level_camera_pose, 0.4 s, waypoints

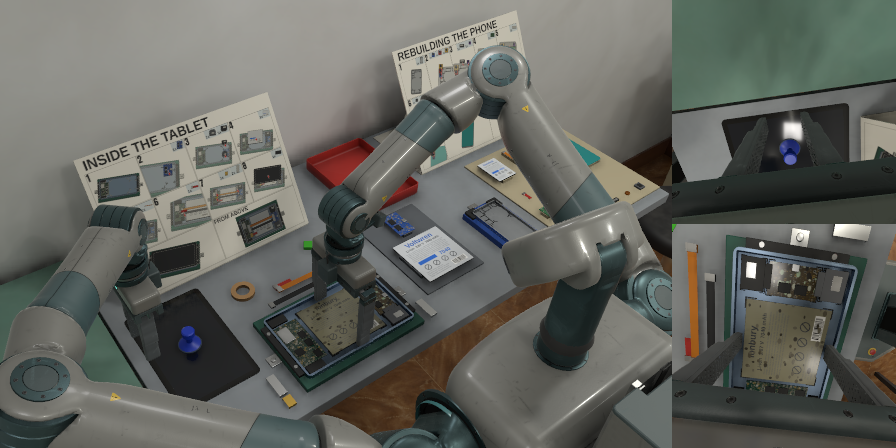R 40 994 858, 1 100 0, 59 -1 -81, 125. L -303 953 756, 0 100 -1, -59 0 81, 50. Camera 1022, 2 66 75, 100 -3 0
R510748465501600500559499419125 L424738439500600499441500581050

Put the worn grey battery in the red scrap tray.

R510749464500600500559500419085
